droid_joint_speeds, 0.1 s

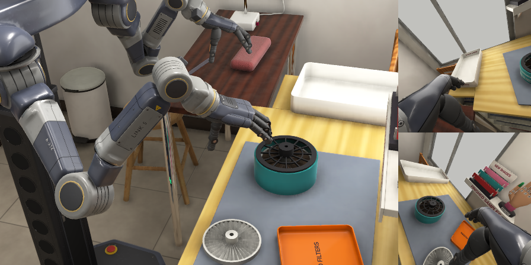R joints 26 61 -38 93 55 -92 5, 552 -96 288, 2 15 -99, 82 57 10, 96, tips 15 -12 123, 21 106 124, 4 106 125, -13 107 122, -28 104 102. L joints 94 38 -56 136 34 -104 32, 357 384 231, 17 -4 -98, -81 -57 -12, 96, tips 15 12 123, 21 -106 124, 4 -106 125, -13 -107 122, -28 -104 102. Torso joints 617. Base. Camera 881 -992 972, -35 74 -57, 92 39 -6

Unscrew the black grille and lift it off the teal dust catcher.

[0.02, -0.01, 0.01, 0.06, 0.01, -0.03, 0.02, 0.00, 0.000, 0.000, 0.000, 0.000, 0.000, 0.000, 0.000, 0.000, 0.000, 0.000, 0.000, 0.000, 0.000, 0.000, 0.000, 0.03, -0.01, 0.02, 0.05, 0.03, -0.02, -0.01, 0.00, 0.000, 0.000, 0.000, 0.000, 0.000, 0.000, 0.000, 0.000, 0.000, 0.000, 0.000, 0.000, 0.000, 0.000, 0.000, 0.000, 0.115, 0.051, 0.10]
